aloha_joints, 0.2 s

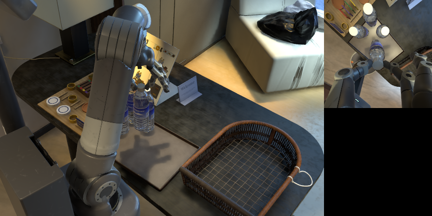R joints 0 16 45 105 -36 76 64, 448 298 1089, 3 -3 -100, 82 -57 4, 25, tips 0 -26 176, 30 95 176, 0 22 178, -30 95 176. Torso joints 749. Base. Camera -201 -585 1934, 49 57 -66, 77 -64 2
[-0.007, 0.274, 0.784, 1.829, -0.636, 1.329, 1.118, 0.16, 0.000, -0.026, 0.176, 0.030, 0.095, 0.176, 0.000, 0.022, 0.178, -0.030, 0.095, 0.176, 0.749, 0.000, 0.000, 0.000]

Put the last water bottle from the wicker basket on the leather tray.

[-0.083, 0.329, 0.759, 1.864, -0.647, 1.234, 1.327, 0.06, 0.000, -0.014, 0.172, 0.030, 0.095, 0.176, 0.000, 0.003, 0.171, -0.030, 0.095, 0.176, 0.749, 0.000, 0.000, 0.000]
